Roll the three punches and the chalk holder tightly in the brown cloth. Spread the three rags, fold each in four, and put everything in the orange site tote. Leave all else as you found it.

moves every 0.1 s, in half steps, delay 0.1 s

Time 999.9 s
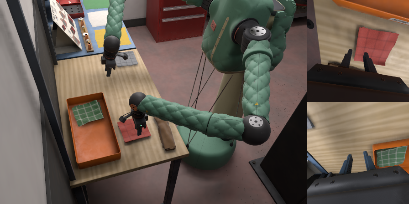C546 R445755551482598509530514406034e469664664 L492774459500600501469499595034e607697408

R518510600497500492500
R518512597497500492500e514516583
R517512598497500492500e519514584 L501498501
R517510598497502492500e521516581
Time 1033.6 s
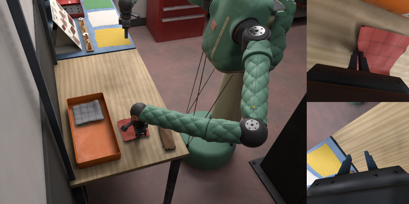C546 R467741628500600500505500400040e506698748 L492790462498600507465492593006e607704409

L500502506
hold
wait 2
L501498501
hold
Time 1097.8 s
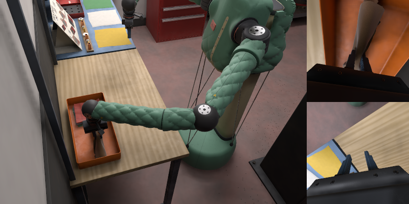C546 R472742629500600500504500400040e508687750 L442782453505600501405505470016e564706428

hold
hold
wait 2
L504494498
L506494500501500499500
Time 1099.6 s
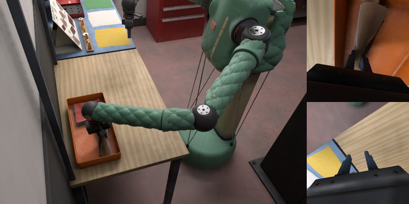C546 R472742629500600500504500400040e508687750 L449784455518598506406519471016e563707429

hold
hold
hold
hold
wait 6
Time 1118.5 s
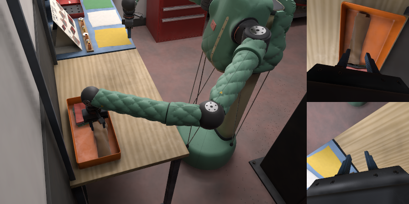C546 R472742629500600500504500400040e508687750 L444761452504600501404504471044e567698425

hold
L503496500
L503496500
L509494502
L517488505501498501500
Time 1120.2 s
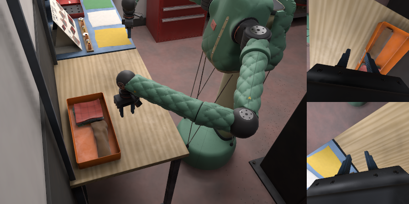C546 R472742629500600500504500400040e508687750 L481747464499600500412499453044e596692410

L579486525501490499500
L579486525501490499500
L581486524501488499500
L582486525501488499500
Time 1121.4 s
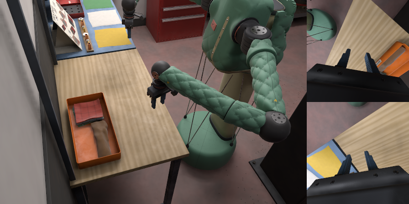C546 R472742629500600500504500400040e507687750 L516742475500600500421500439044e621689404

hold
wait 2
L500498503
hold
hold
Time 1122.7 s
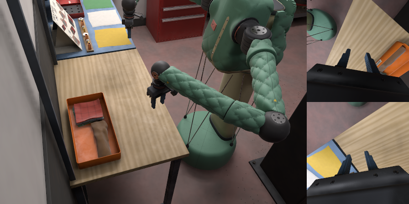C546 R472742629500600500504500400040e507687750 L516742475500600500421500439044e621690404

done
